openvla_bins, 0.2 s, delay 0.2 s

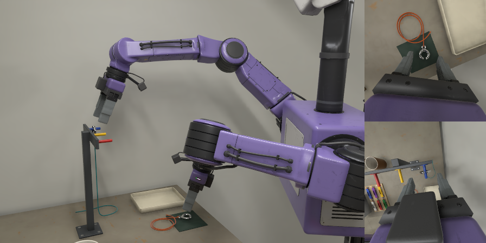R -252 -16 1089, -37 92 10, -42 -26 87, 60. L 22 262 1140, -32 91 26, 16 -22 96, 60. Base. Camera 566, 1 -98 -22

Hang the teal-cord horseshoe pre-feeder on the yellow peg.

123 140 129 130 128 126 163 124 138 131 128 128 128 163 128 128 128
